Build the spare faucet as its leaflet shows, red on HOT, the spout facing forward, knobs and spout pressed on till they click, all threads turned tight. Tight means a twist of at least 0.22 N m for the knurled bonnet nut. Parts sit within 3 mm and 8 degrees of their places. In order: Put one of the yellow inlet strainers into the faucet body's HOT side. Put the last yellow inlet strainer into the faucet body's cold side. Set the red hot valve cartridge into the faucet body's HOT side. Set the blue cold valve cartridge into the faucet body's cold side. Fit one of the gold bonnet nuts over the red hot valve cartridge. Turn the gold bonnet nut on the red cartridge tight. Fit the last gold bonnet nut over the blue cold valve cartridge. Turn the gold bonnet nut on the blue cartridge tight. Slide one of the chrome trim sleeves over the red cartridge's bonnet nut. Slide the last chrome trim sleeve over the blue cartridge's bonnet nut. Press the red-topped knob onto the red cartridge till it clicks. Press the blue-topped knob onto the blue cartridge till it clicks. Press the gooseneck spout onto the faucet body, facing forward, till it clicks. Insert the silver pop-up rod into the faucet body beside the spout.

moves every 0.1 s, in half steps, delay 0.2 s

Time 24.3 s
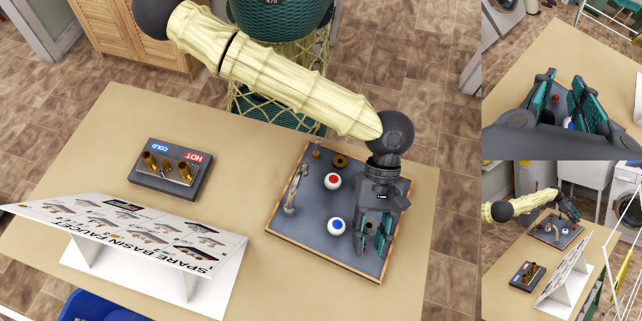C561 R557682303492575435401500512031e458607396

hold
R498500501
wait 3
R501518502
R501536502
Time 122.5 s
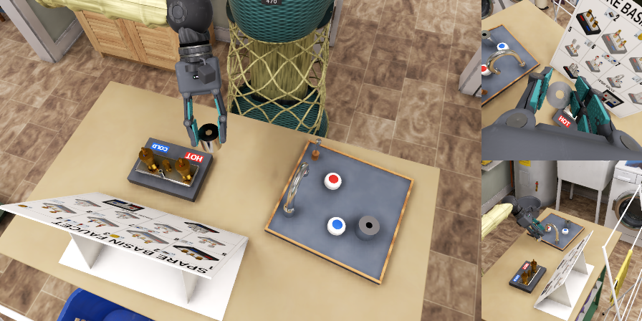C561 R471650353505577436400501493044e360613448

R445544505501514502500
R466544502501512502500
R481538502501510502500
R493530503
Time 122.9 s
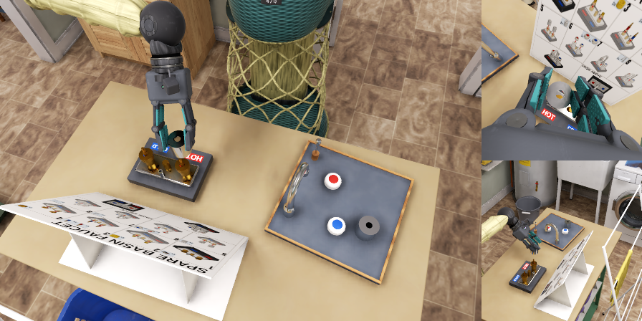C561 R456659354499577436400501503044e354618456

R501520502
R502510499
hold
hold
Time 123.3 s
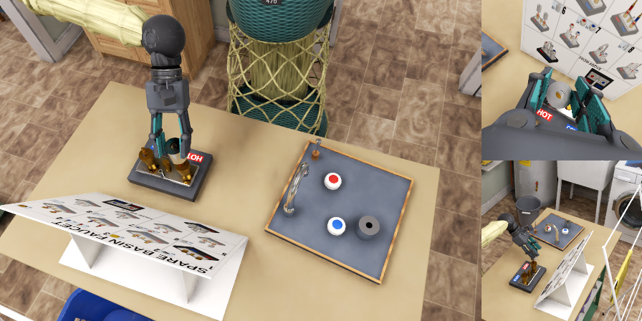C561 R454665354496577436400500506044e354620455

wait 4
R503498501
hold
hold
hold
R503506501
R503514501
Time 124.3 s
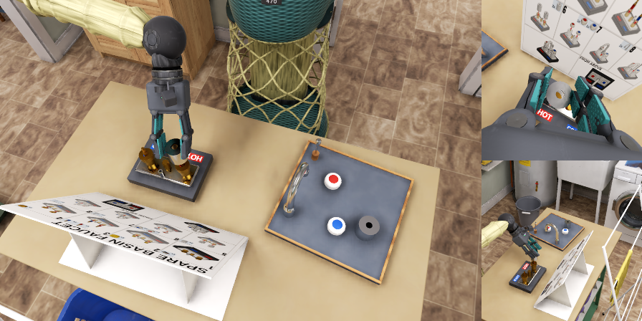C561 R454665354496577436400500506044e354620455

R501516502
R501514502
R501520502
R500530500
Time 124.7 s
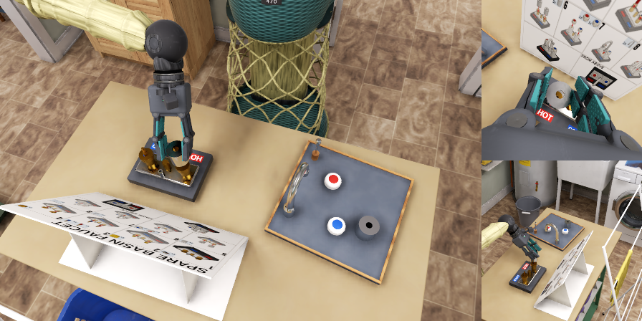C561 R454668355496577436400500506044e354621455

R500536500e496522500
R503536501e498524496
R502536499
R502536499500500500497
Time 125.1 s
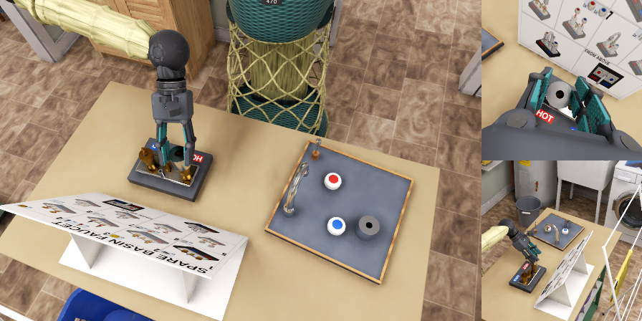C561 R454676355496577436400500506044e354625455

R500536500
R501534502
R501522502
hold
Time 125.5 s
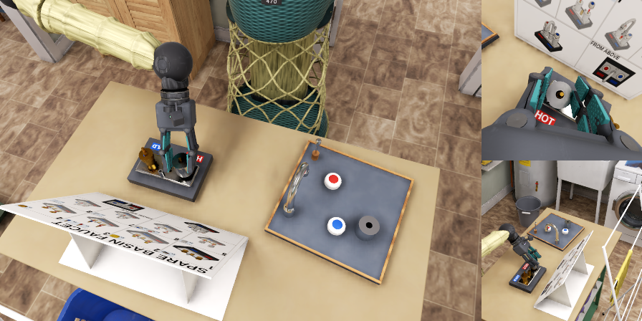C561 R454684354496577436400500506044e354629454

hold
R502498499500500500511
hold
hold
hold
